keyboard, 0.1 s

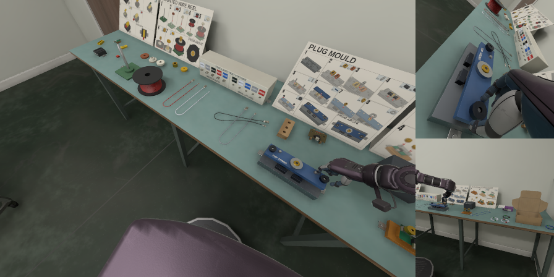R 398 521 183, 1 100 0, -60 1 80, 22, tips 12 15 104, 13 64 105, 5 37 62, -8 34 55, -18 33 50. Base. Camera 600, 0 83 55, 100 0 0

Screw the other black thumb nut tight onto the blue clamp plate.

> f2
